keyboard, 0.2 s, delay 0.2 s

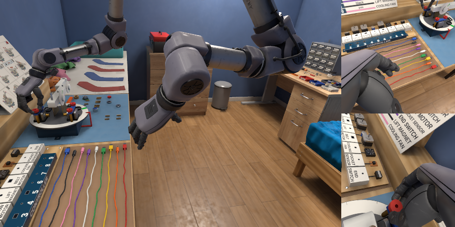R -556 428 800, 9 100 -1, -59 5 -80, 16, tips 14 31 124, 22 63 125, 5 61 124, -11 40 59, -27 38 54. L -21 300 498, 22 81 55, 94 -32 9, 96, tips 15 12 123, 26 -105 124, 5 -106 125, -16 -106 122, -40 -102 103. Base. Camera 568, 2 46 89, 100 -5 0

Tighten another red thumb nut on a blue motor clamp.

R> a1 i2 e23 j1 x15 thumb -1 -3 1 index 1 2 0 middle 0 1 0 ring 0 1 -2 little 0 0 -1
